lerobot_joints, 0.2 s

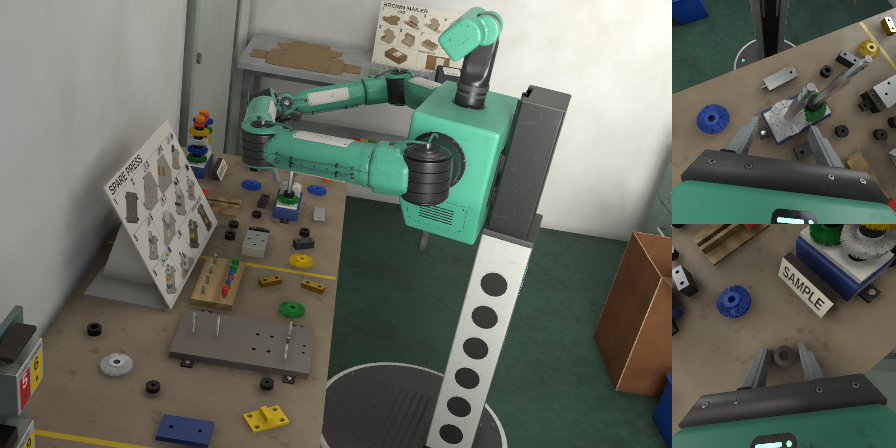R joints 77 48 -93 83 -68 53 -54, 679 -222 816, 12 57 -82, 98 -22 -1, 42. L joints 83 -1 -91 67 -70 109 -127, 514 -75 887, -54 19 -82, 33 94 0, 73. Torso joints 578. Base. Camera -196 1773 1771, 25 -85 -46, -92 -35 15
{"right_j1.pos": 77.4, "right_j2.pos": 47.8, "right_j3.pos": -92.8, "right_j4.pos": 82.7, "right_j5.pos": -68.1, "right_j6.pos": 52.8, "right_j7.pos": -54.4, "right_grip.pos": 38, "left_j1.pos": 82.6, "left_j2.pos": -1.3, "left_j3.pos": -90.9, "left_j4.pos": 66.6, "left_j5.pos": -69.6, "left_j6.pos": 109.1, "left_j7.pos": -127.5, "left_grip.pos": 66, "t1.pos": 577.9, "forward.pos": 0.0, "left.pos": 0.0, "turn_left.pos": 0.0}

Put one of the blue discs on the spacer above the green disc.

{"right_j1.pos": 77.4, "right_j2.pos": 47.7, "right_j3.pos": -92.8, "right_j4.pos": 82.6, "right_j5.pos": -68.1, "right_j6.pos": 52.8, "right_j7.pos": -54.4, "right_grip.pos": 38, "left_j1.pos": 83.0, "left_j2.pos": -2.3, "left_j3.pos": -89.5, "left_j4.pos": 63.4, "left_j5.pos": -67.7, "left_j6.pos": 107.8, "left_j7.pos": -122.0, "left_grip.pos": 66, "t1.pos": 577.8, "forward.pos": 0.1, "left.pos": -0.1, "turn_left.pos": 0.0}
